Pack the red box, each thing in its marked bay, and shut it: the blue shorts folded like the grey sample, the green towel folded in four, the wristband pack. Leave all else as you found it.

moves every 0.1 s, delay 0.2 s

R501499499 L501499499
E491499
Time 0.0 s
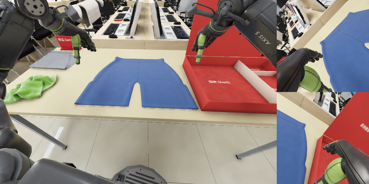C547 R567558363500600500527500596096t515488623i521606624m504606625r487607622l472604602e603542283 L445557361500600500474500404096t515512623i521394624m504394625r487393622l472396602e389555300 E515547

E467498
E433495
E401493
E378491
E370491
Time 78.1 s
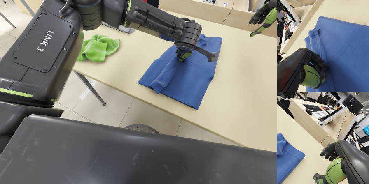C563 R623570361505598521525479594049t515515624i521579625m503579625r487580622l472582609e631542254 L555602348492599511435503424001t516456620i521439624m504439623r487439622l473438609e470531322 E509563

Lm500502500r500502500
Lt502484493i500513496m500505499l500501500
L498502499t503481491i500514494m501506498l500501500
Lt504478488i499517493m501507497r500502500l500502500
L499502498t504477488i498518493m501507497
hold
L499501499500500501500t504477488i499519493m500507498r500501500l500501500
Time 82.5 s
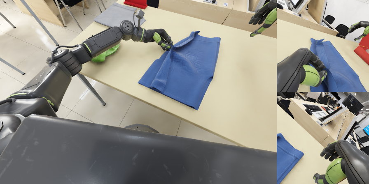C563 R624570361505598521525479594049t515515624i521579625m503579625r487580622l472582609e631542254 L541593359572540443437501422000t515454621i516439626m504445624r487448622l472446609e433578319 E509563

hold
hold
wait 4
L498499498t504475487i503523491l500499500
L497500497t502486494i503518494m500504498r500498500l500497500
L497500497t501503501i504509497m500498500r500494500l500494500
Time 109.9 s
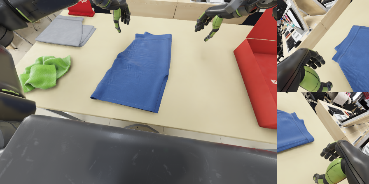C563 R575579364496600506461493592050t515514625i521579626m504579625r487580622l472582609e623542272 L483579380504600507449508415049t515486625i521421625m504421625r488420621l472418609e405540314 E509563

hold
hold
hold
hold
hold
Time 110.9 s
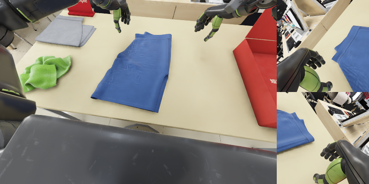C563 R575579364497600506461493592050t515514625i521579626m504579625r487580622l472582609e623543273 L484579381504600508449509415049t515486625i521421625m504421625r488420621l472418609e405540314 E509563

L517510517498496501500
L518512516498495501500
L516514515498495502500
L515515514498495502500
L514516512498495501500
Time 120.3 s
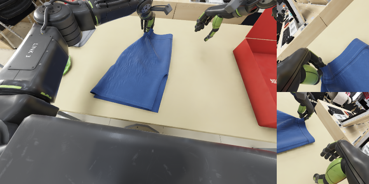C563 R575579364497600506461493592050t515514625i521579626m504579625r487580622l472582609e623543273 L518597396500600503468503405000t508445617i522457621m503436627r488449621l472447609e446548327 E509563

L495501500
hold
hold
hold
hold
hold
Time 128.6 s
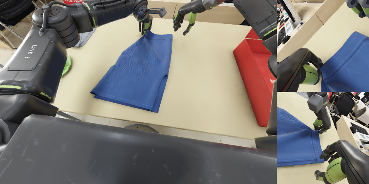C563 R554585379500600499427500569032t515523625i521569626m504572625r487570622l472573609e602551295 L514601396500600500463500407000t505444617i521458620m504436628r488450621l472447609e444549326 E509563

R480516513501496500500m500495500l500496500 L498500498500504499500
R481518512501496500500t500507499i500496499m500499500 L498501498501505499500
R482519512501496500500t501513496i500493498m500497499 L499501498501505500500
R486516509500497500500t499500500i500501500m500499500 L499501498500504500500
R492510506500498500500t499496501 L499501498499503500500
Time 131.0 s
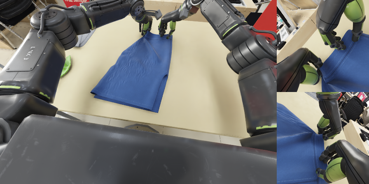C563 R540599389500600500420500560020t515530624i521565625m504564625r487565622l472567609e581556305 L514602395500600500452501412000t505444617i521458620m504436628r488450621l472447609e441551326 E509563

L500504499
hold
hold
L499505498
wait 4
R500500499
hold
R500500499
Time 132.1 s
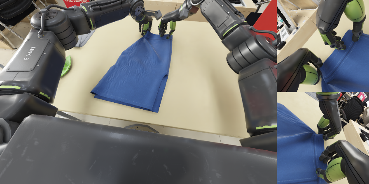C563 R540599389500600500420500560020t515530624i521565625m504564625r487565622l472567609e581556306 L514602395500600501452501412000t505444616i520459620m504436628r488450621l472447609e441551326 E509563

R500500500
R500501500
hold
hold
R500500499
hold
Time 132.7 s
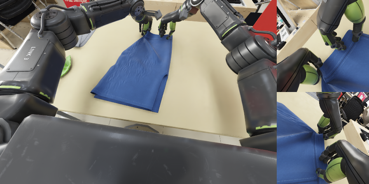C563 R540600389500600500420500560020t515529624i521565625m504564625r487565622l472567609e581557306 L514602395501600501452501412000t505444616i520459620m504436628r488450621l472447609e441551326 E509563

R500501499
hold
R500500499
R500500499
hold
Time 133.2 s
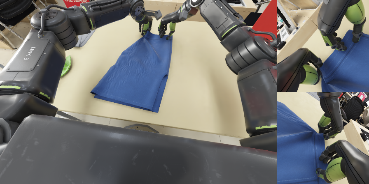C563 R540601389500600500420500560020t515529624i521565625m504564625r487565622l472567609e581557306 L514602395500600501452501412000t505444616i520459620m504436628r488450621l472447609e441551326 E509563

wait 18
R500500499
hold
R500501499
R500501499
R500501499
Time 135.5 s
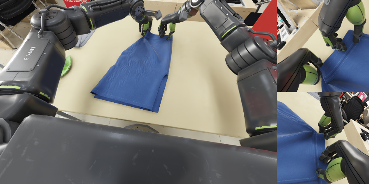C563 R540601389500600500420500560020t515529624i521565625m504564625r487565622l472567609e581557305 L514602395500600501452501412000t505444616i520459620m504436628r488450621l472447609e441551326 E509563

R500501499
R499501500
R499501500
hold
hold
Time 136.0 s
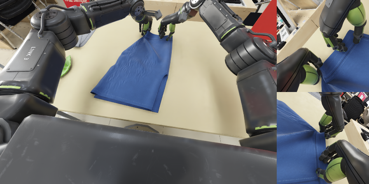C563 R540602389500600500420500560020t515529624i521565625m504564625r487565622l472567609e581558305 L514602395500600501452501412000t505444616i521459620m504436628r488450621l472447609e441551326 E509563

R500499499
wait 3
R501500499
R503500499
R505500498
R506500498
R506501498
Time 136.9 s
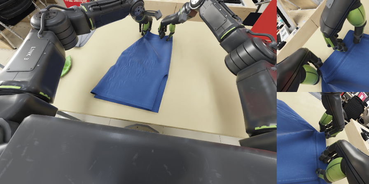C563 R541603389500600500420500560020t515529624i521565625m504564625r487565622l472567609e581558305 L514602395501600501452501412000t505444616i521459620m504436628r488450621l472447609e441551326 E509563

R506501498
R506501498500499499500
R507500498
R507500499i501499500
R506500499
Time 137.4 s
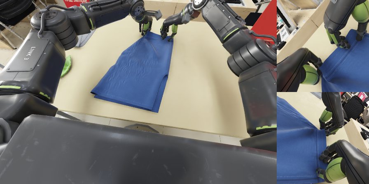C563 R544603389500600500420500560019t515530624i521565626m504564625r487565622l472567609e583559305 L514602395501600501452501412000t505444616i521458620m504436628r488450621l472447609e441551326 E509563

R505500498t500498500
Ri500498499
R502500499
hold
hold
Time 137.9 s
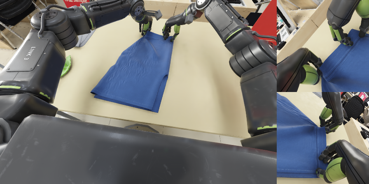C563 R547603388500600500419500559020t515529624i522565626m504564625r487565622l472567609e585559304 L514602395501600501452501412000t505444616i521458620m504436628r488450621l472447609e441551327 E509563

Ri499499500 L500499499500500500500
R499500499501500500500m499500500 L500501499t513487493i499504498m501516493r500499500
L499503499t511502501i500494502m501511495r500494500l500495501
Lt510518507i501484504m500505497r500492500l501493500
L499501498499500501500t510523508i501481505m500503498r500492500l500491500
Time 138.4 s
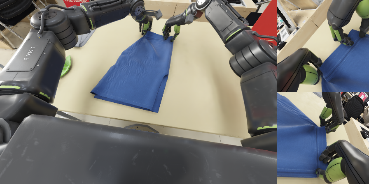C563 R547603388500600500419500559020t515529624i521563625m504564625r487565622l472567609e585559304 L514602395501600501452501412000t505444616i520458620m504436628r488450621l472447609e441551326 E509563

Rt500500501 Lt512529508i501476505m500500497r500491500l499491500
Rt500501501i500500501 L499499499t514526506i500480504m500500498l500493500
R500499499i500501501m501500501 Lt509522502i500484501m500496499r500493500l500493500
Rt500501500 L499498500t506518501i500487500m500494501r500494500l500494500
L499498500t503514500i500497500m500494501r500495500l500495500
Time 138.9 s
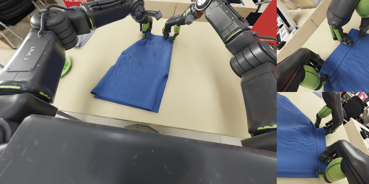C563 R547603388500600500419500559020t515529625i521563625m503564625r487565622l472567609e585559303 L514602395500600500452500412018t516469624i521434625m504437625r488437621l472435609e441551326 E509563

L499498500t500511499i500501500m500494501r500494500l500494500
Rm500500499 L498497500t498506499i500504500
Rt500500499i500501500 Lt497501499m500497500
L499498500t496491499i500504499m500503499r500506500l500506500
Ri501502500 Lt497479498i500508498m500506498
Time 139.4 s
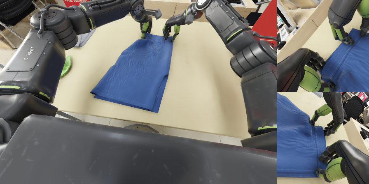C563 R547603388500600500419500559019t515529625i521563626m504564626r487565622l472567609e585559303 L513601395500600500452500412046t520490624i521427626m504429626r488429621l472426609e441550326 E509563

Lt499470495i500513497m500509498
Lt501473494i500512497m501507498r500503500l500503500
Lt500488497i500507498m500505499r500504500l500504500
Lt499501501i500502500m500504500r500506500l500506500
Lt499507503i500499501m500502501r500506500l500506500
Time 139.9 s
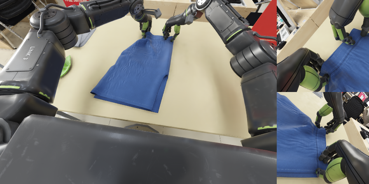C563 R547603388500600500419500559020t515529624i521564625m504564625r487565622l472567609e585559303 L513601396500600500452500412008t517462620i521440623m504437623r488435621l472432609e441550326 E509563

Ri500502500 L500499499t499508503i500498502m500502501r500505500l500505500
Lt499507503m500501501l500504500
Rt499501500 Lr500503500
Ri499501500 Lt500503501m500501501l500502500
Rt500503500i499500500r500495500l501494500 Lr500502500l500502500
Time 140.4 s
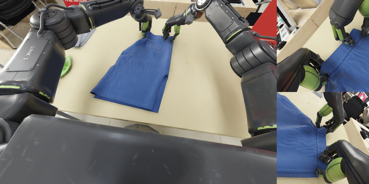C563 R547603388500600500419500559020t515529624i521564625m504564625r487565622l472567609e585559303 L513601396500600500452500412011t515467623i521440624m504441624r488442621l472441609e441550326 E509563

Rt500506499i500498500m500499500 L500498499t500502500m500501500r500502500
R500494499500502500500t500504499i500499500r500498500l500497500 L498493500500502499500t500503501i500498501m500498500r500498501l500498500
R501486499500505500500t500498500i500502500m500502500r500504500l500504500 L496487501500504499500i500497501m500496500r500493500l500493500
R501479500500509500500t500489500i500508500m500508500r500509500l500512500 L494482502500505500500t500513501i500484501m500486500r500482500l500482500
R501476500500512501500t500493501i500504500m500504500r500507500l500507500 L495479502500507500500t500514500i500483500m500482500r500478500l499480500
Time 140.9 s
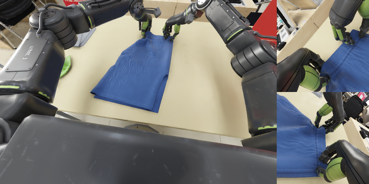C563 R547602388500600500421500561015t515533623i521563625m504564625r487561622l472563610e586559303 L513599396500600500450500413017t515471624i521438625m504440625r488444622l472442609e441550326 E509563

R500477500500513501500t500490500i500508500m500508500r500510500l500509500 L497479501500507500500m500485500l501484500
R500481501500513500500t500496500i500503500m500503500r500505500l500504500 L499483500500505500500l501491499
R500484501500512500500t500493500i500507500m500507500r500507500l500507500 L500487500500504500500m500497500
R499486501500512500500t500496500i500503500m500503500r500503500l500503499 L500489500500505500500
R499489502499513500500t500494500i500505500m500505500r500505500l500505499 L500491500501505500500
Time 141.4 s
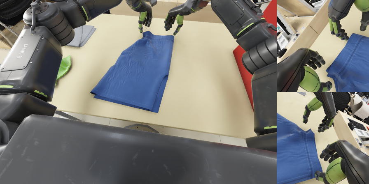C563 R547592389500600500435500576035t515522624i521572625m504572625r487573622l472575610e590554302 L511591397500600500442500418048t515485624i521421625m504422625r488421622l472420609e440547326 E509563

R499491502500513500500 L500492499501504499500
R498495501500510500500i500503500m500503500r500504500l500504500 L499495499500503500500
R499497500500507500500t500498500 L499497499500502500500
L500499499500502500500
hold
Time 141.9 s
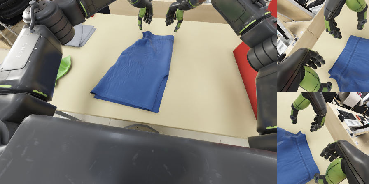C563 R547587390499600500454500589048t515515624i521578625m504579625r487579622l472582609e591551302 L511587397500600500435500424050t515486624i521421625m504421625r488421622l473418609e441546326 E509563

hold
hold
R500499500500501500500t500499500i500501500m500501500 L501499499t500501500i500499500m500499500r500499500l500499500
R500500500499502500500t500498500i500503500m500503500r500502500l500502500 Lt500502500i500498500m500498500r500497500l500498500
R499501500499503500500 L502501499499500500500i500498500m500498500
R499502500499504500500t500496500i500504500m500504500r500504500l501502500 L503503499498500500500t500504500i500496500m500496500r500496500l500497500
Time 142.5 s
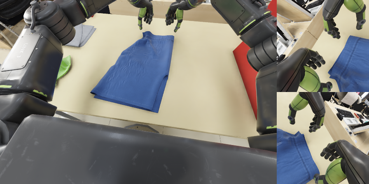C563 R547587391499600500457500590050t515514624i521579625m504579625r487580622l472582609e590550302 L512587397500600500434500425051t515486624i521420625m504420625r488420622l472418609e441546326 E509563

R500504500499505500500l500502500 L505505499498500500500t500503500m500497500
R500506500498506500500t500496500i500504500m500504500r500504500l501501501e496498502 L505506499498500500500t500504500i500496500m500496500r500496500l500496500
R500508500498506500500 L504507498
R500508500499506500500t500496500i500504500m500504500r500504500l500504500 L504509498498500501500t500504500i500496500m500496500r500496500l500496500
R500510499498506500500 L504510498498501501500
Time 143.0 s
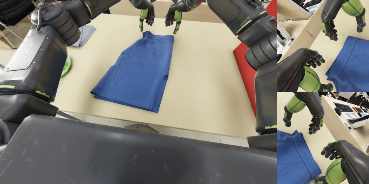C563 R547589391499600497465503594060t515509624i521585625m504585625r487585622l473586610e589550302 L513589397500600497434497425060t515491624i521415625m504415625r488415622l472412609e444547326 E509563

R500510500498505500500 L504510499t500503500
R499511500499504500500l500501500 L503511499499500500500m500499500
R498512499l500501500 L503513498e506503500
R499513498 L503513498
R499512499 L502511499
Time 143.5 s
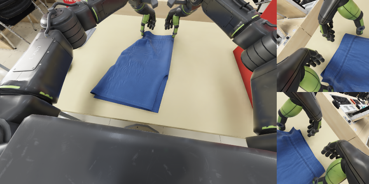C563 R547596392498600494474505596067t515506624i521588625m504588625r487588622l472590609e588551303 L516596397499600494434495425067t515495624i521412625m504412625r488412622l472409609e448550326 E509563

R499509499 L501509498
R499506499 L500505499
L499502499
hold
hold
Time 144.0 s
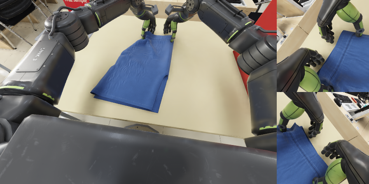C563 R546601391499600494473505596067t515506624i521588625m504588625r487588622l472591609e588555303 L517601397499600494434495425067t515495624i521412625m504412625r488412622l472409609e449552326 E509563

R500499499
R500501499 L500501498
R499502499 L500502498
R499502498 L499503499
R499502498 L499503499
R500503499 L499504498
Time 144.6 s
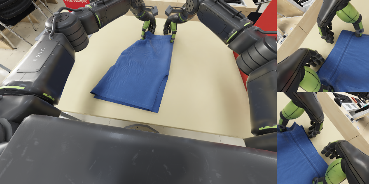C563 R546602392499600494473505596067t515506624i521588625m504588625r487588622l472591609e588555303 L517602397499600494434495425067t515495624i521412625m504412625r488412622l472409609e449553326 E509563

R500503500 Lm500499501
R500503499
R500503499t500499500 L499504499m500498501
R500503499 Lt501499500
R500504499
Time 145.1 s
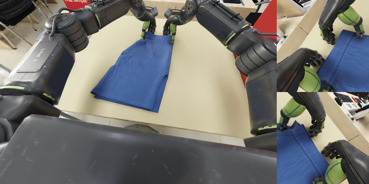C563 R546604392499600494473505596067t515506624i521588625m504588625r487588622l472591609e588556303 L517602397500600495434496425067t515495624i521412625m504413625r488412622l472409609e449553327 E509563

Rm500501501
Rt501500501
R500504498 L499505498m500497501
Lm500497502
Rm500502501
R500505499 Lm501496502
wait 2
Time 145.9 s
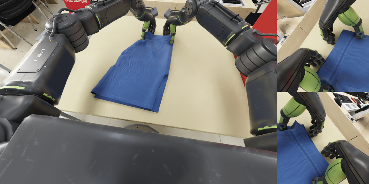C563 R546604392499600495473504596067t515506625i521588625m504588625r487588622l472591609e588557303 L517602398500600495434496425067t515495624i521412625m504413625r488412622l472409609e449553327 E509563

Rt500500499m500503501 Lm500496501
hold
L499504498m500495501
Rm500504501
L499504499499501500500
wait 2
Rm500505501 Lt499500501m500495501
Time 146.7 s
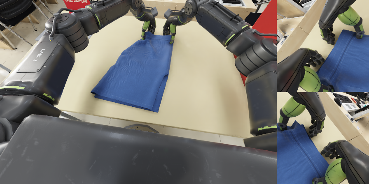C563 R546604392499600496473504596067t515505624i521588625m504587625r487588622l472591609e588557304 L517602398500600495434497425067t515495624i521412625m504412625r488412622l472409609e449554327 E509563

hold
Rt500501501
Lm500494501
Rt500503501i500498501m500502501r500495500l500495501 Lt500498499i500503500m500500501r500506500l500507500
Rt500508500i500496500m500499500r500493500l500493500 Lt500486499i500509500m500504500
Rt501515499i500492500m500497500l500494500 Lt501473497i499516499m500508499r500506500
R500504498t501523498i500489500m500494500 Lt502470495i499517498m500512498r500505500l500503500
Rt502528496i500487499m500491500r500498500l500498500 L499504498t502480496m500511499r500506500l500505500
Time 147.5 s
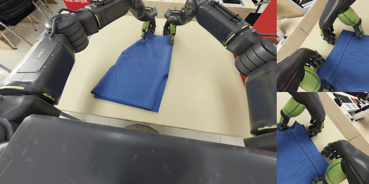C563 R546604392499600495473504596065t515506625i521586626m504587625r487584622l472586610e588557304 L517602398500600495433497425062t515491625i521416625m504413625r488416622l472416609e449554327 E509563

Rt501518497i500490499m500490500r500494500l500495500 Lt500495499i500503500m500504500r500503500l500503500
Rt500509499i500493499m500491500r500491500l500491500 Lt499514502i501492501m500496501r500498500l500498500
Rt499500500m500493500r500490500l500490500 Lt499522503i501487502m500493502r500494500l501496500
Rt499498501r500492499 Lt499522503i501487501m500492502
R501504499t499497501m500497500r500494499l500495500 Lt499519501i500490500m500493501l500497500
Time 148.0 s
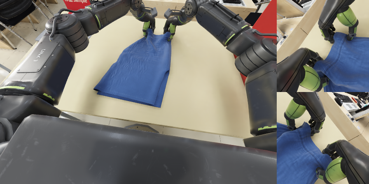C563 R546604392498600495473505596029t516530622i521572625m504577625r487577622l472578609e588557303 L517603397500600495433496425028t516469622i521428624m504424624r488421622l472419609e449554327 E509563

Rt499496501l500497500 Lt500514500i500493500m500494501
Rt499496501r500497500l500497500 Lm500494501
Rt499496501 Lt501501500i500499500m500497501r500503500l500503500
Rt499493502i500502501m500502501r500503501l500503500 Lt501487500i500506500m500501501r500506500l500505500
Rt499488502i500507501m500506501r500510501l500509500 Lt502473497i499513499m500505500
